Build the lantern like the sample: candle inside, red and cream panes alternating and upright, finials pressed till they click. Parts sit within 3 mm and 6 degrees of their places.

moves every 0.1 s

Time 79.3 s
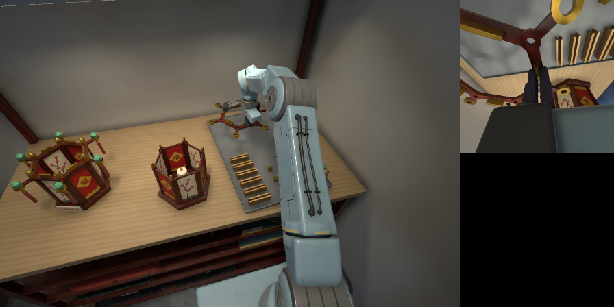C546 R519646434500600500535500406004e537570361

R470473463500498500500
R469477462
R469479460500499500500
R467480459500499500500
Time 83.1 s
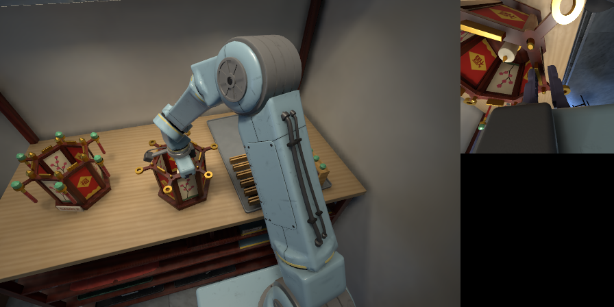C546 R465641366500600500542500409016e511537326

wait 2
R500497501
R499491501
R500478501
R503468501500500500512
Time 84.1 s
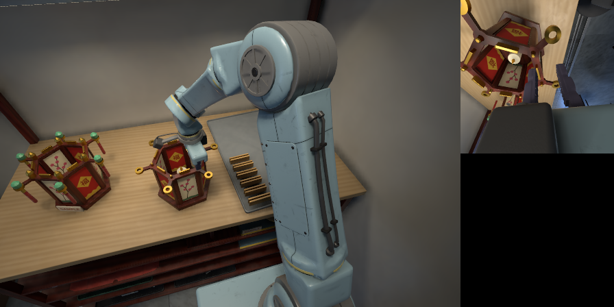C546 R478630368500600500542500409028e520530319

R552516508e525498504
R552519508
R551521508
R551522507
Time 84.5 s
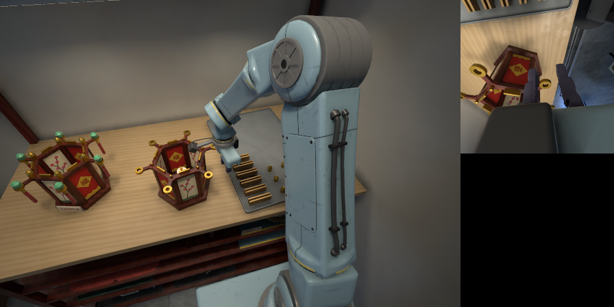C546 R500638371500600500542500409028e531530322

R550523507
R550525507
R549526507
R549527507
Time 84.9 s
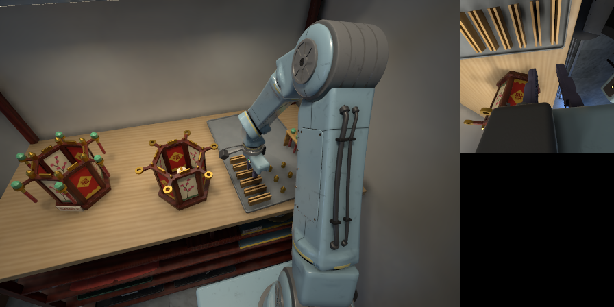C546 R523649374500600499542499409028e540534328

R547528507e526515519
R547530507e528518520
R545532507e526520521
R541533506e524522522
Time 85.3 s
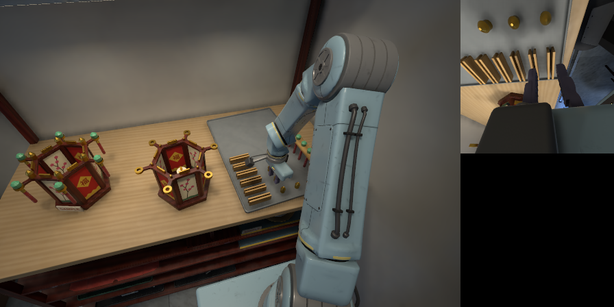C546 R543662377500600499542499409028e551541337

R533534505e519523521
R523532503e513522519
R511519501
hold
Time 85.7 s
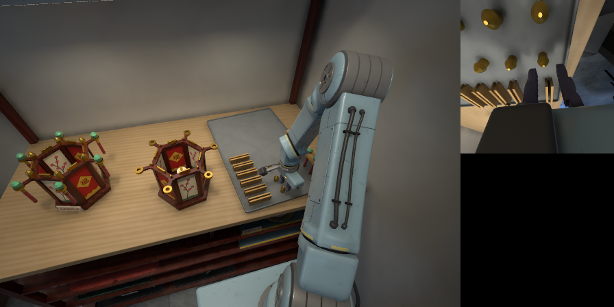C546 R553675378500600499542499409028e558550344

R500500500
hold
hold
hold
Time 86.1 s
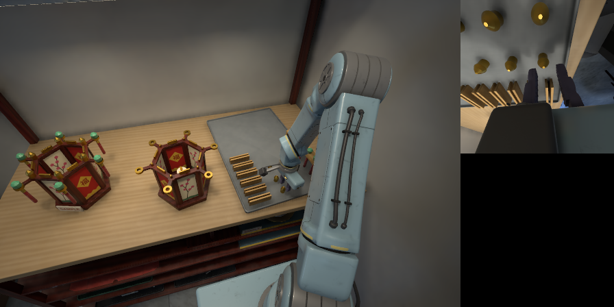C546 R553675378500600499542500409028e558550345

R500502500
R500507500
R499515500
R500520500500500500495
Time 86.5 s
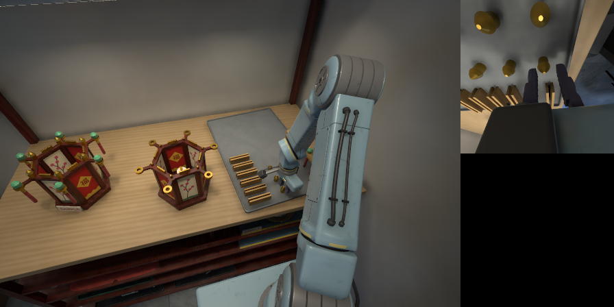C546 R553679378500600499542499409028e557552347

R500516499
R501508499
R501503499
hold
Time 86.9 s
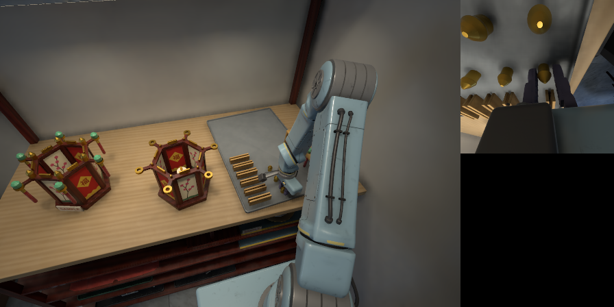C546 R554683378500600500542500409023e557556350

hold
R499499500500500500477
hold
R500500500
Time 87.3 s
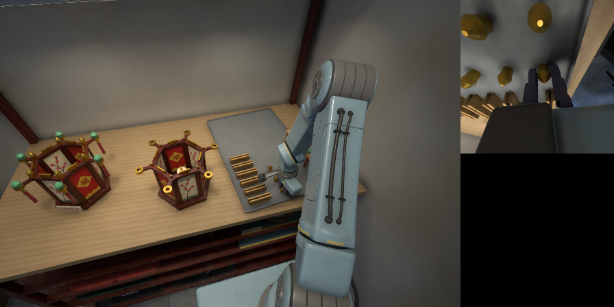C546 R553683378500600500542500409019e557556350

hold
hold
hold
hold
hold
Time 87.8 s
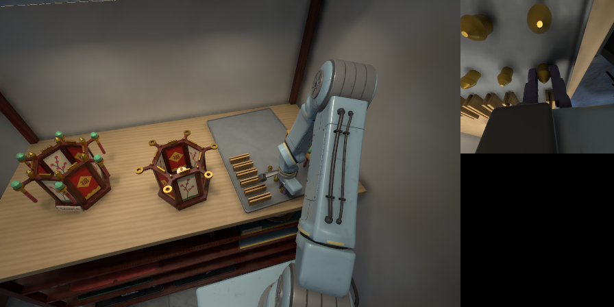C546 R553683378500600500542500409019e557556350

R500485500
R498470500
R490461499
R479460499
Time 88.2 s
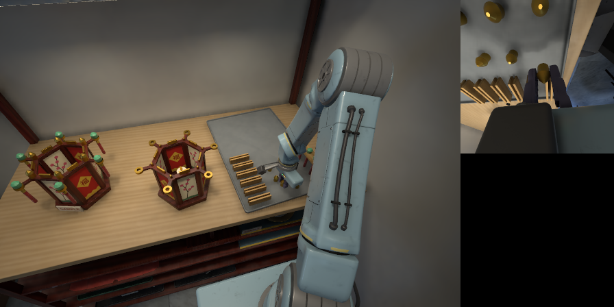C546 R550670378500600500542500409019e556548343

R468462499
R460466499e479479480
R456469499e478483483
R454471499e477485485
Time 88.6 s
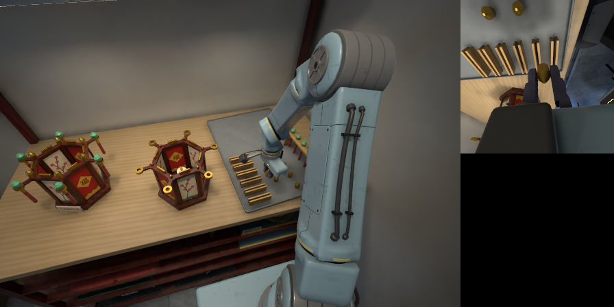C546 R533655377500600500542499409019e547538334

R453474499e476488486
R453476499e477491488
R451476499
R451478498
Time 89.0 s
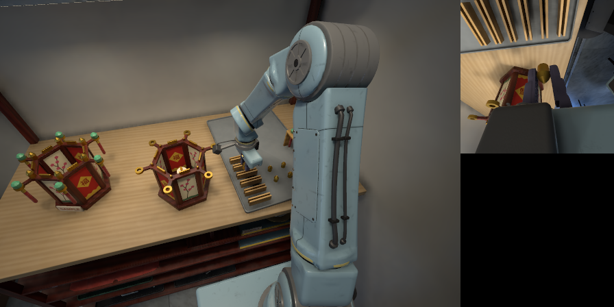C546 R512644377500600500542499409019e536534328

R451479499
R451480499
R451482499
R450483499
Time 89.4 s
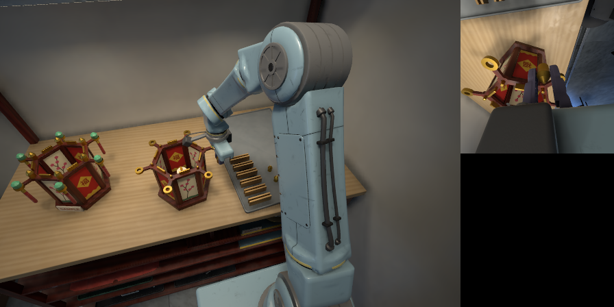C546 R490636376501600500542499409019e526533325

R450484498e481505501
R449485498
R448486499
R448488499
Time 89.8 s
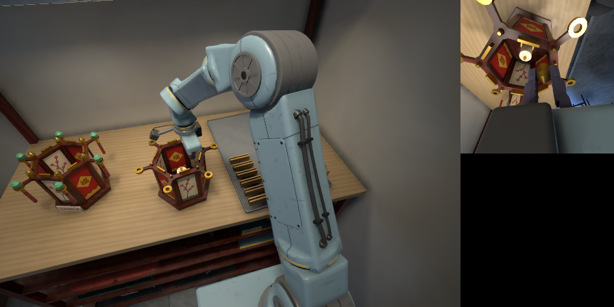C546 R467629376501600500542499409019e516535326

R448492498
R448495499
R448501499
R451508499
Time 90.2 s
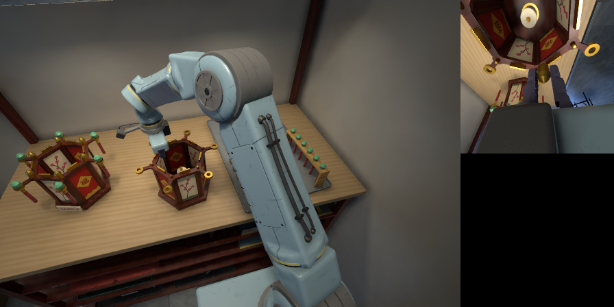C546 R445628375501600500542499409019e503542328

R464518499
R478524499e485517511
R491516500e494509508
Re499503502
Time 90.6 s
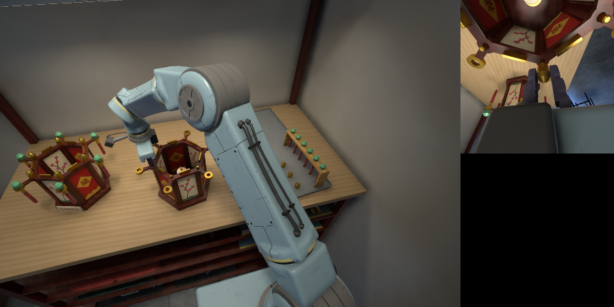C546 R436635375501600500542500409019e495550332

hold
hold
R501502501
R501504500
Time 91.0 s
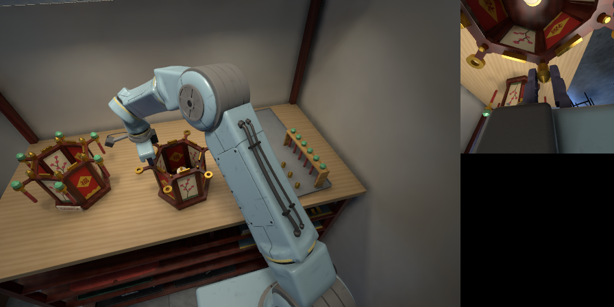C546 R436636375500600500542500409019e495549332

R501506500
R500509500
R500514500
R500519500
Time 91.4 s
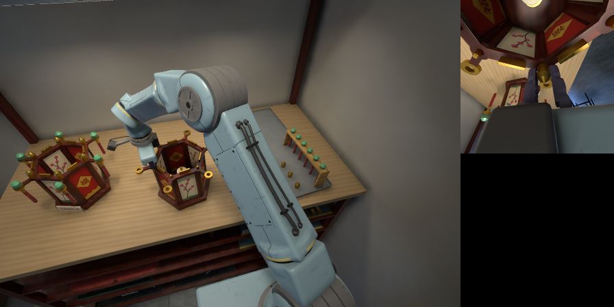C546 R436639375500600500542500409019e494551333

R500515500
R500516499
hold
hold
hold
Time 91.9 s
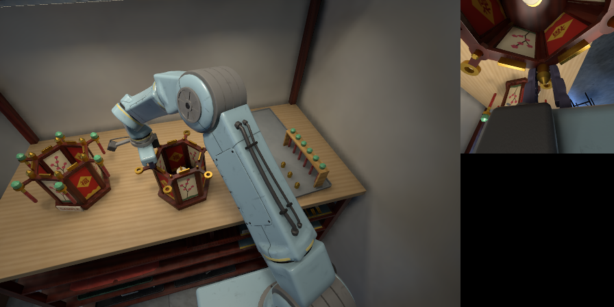C546 R436640376500600500542500409019e493551334

R500507499
R500500499
R500498499
hold
hold
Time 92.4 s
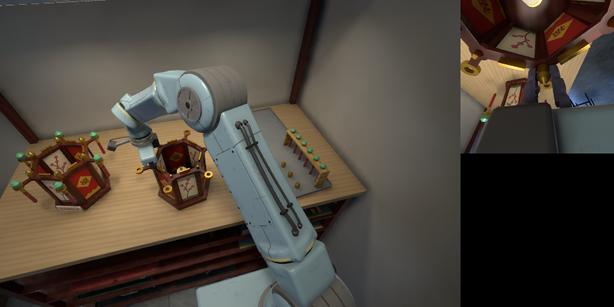C546 R436640375500600500542500409019e494551333

R500498499500500500510
R500498499500500500509
hold
R501499499
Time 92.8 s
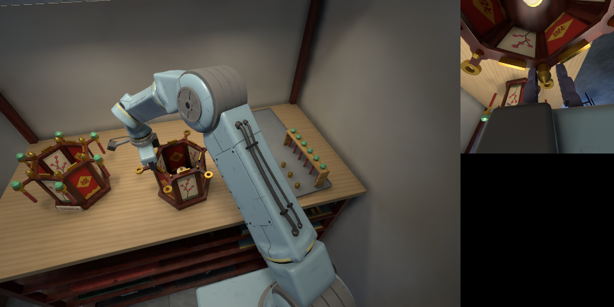C546 R436640375500600500542500409028e494551333

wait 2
R500495500
R500489501
R500475500
R502466500
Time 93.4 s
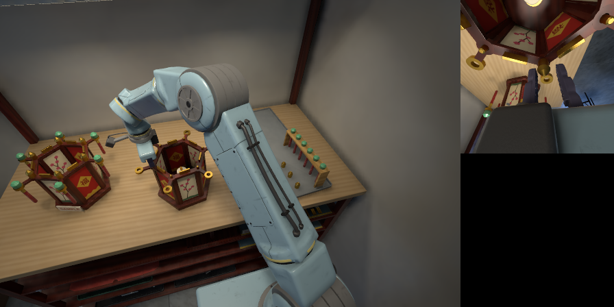C546 R436636376500600500542500409028e495549331

R509469500
R519479502
R535491504
R548501503e531483497
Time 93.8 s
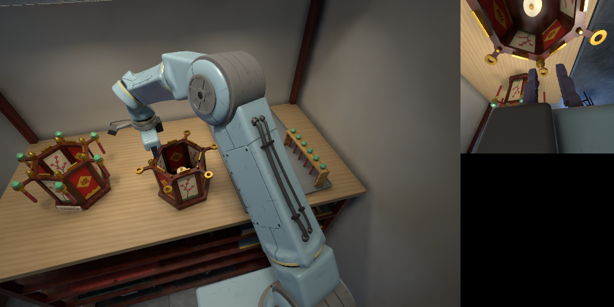C546 R445625376500600500542500409028e502542328

R554507504e533484498
R553510504e530486497
R552513503e527489497
R553514503e526491498
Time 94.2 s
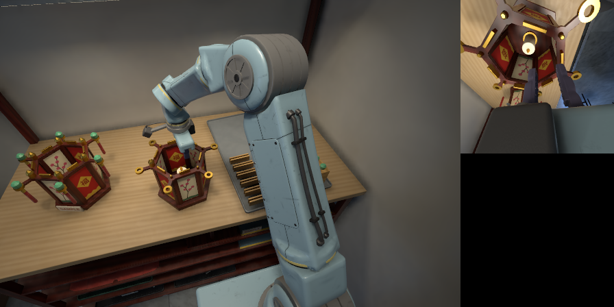C546 R468629378500600500542500409028e516536327

R552515504e525494499
R551515504e524495500
R551516503
R552517503
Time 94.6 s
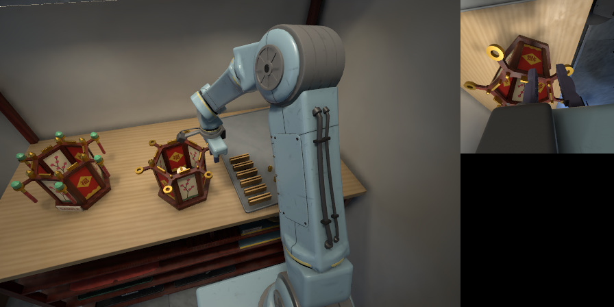C546 R488635379500600500542500409028e526534327

R551518504
R551518504
R551519503
R551520503
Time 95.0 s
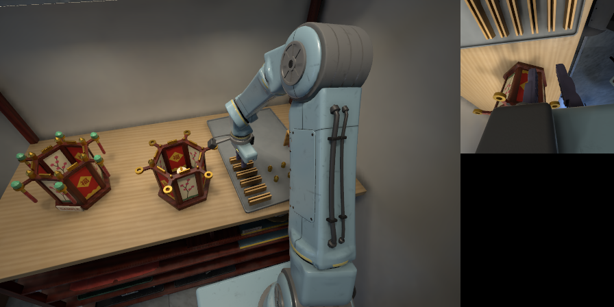C546 R513644380500600500542500409028e536534329

R551520504e527507510
R550521503e528509511
R551522503e527510511
R549522503e526512511
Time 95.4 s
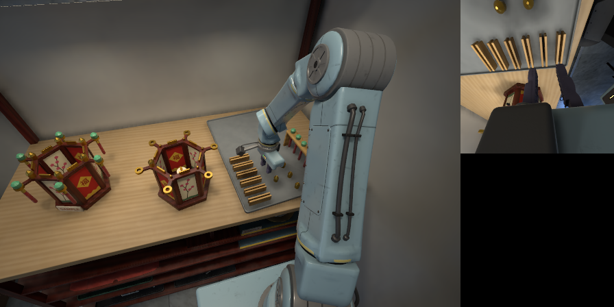C546 R533652381500600500542500409028e548538333

R549523503e528514511
R549525503e529516512
R548527503e529518513
R545528503e528521513
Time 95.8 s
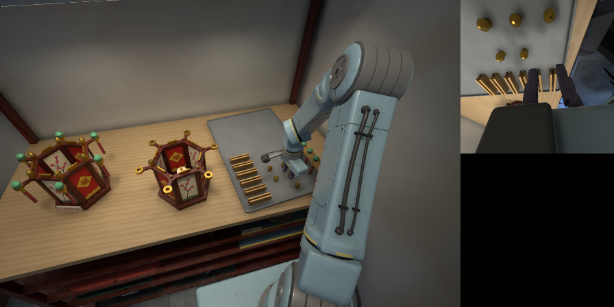C546 R554663383500600500542500409028e561545339

R536529502500500499500e523521513
R526528501
R513516501
R503505500
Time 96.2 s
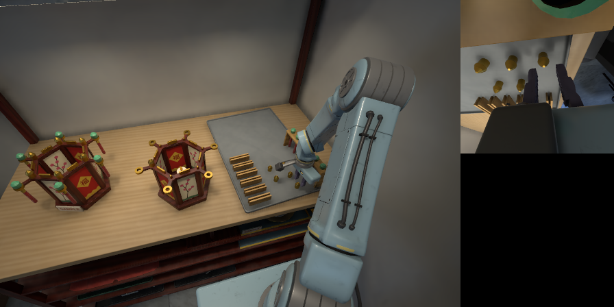C546 R568675383500600499542499409028e569553343

hold
hold
R500503500
R499507500
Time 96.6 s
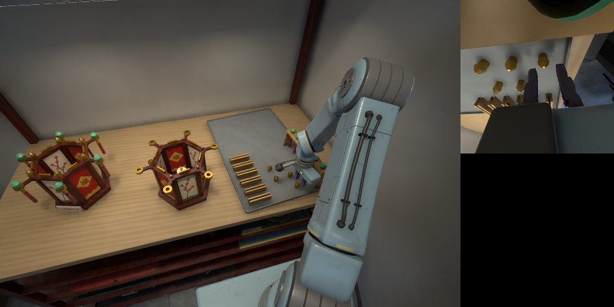C546 R569675384500600500542499409028e568553344

R499515500
R499520500500500500495
R500516499
R501508498
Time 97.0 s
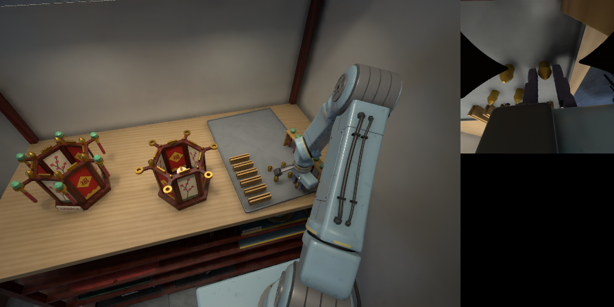C546 R568682383500600499542499409023e568558348

hold
hold
R500500500500500500477
hold
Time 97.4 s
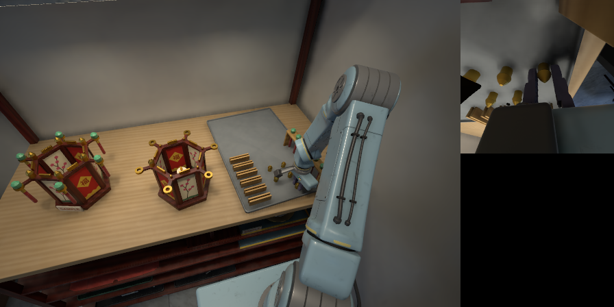C546 R568683383500600500542500409020e568558348

hold
hold
hold
hold
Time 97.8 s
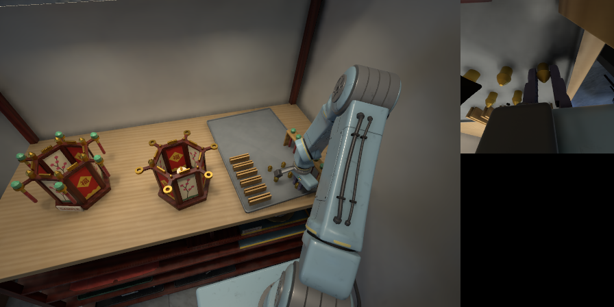C546 R568683383500600500542499409019e568558348

R499488500
R497475500
R486467497
R473465495
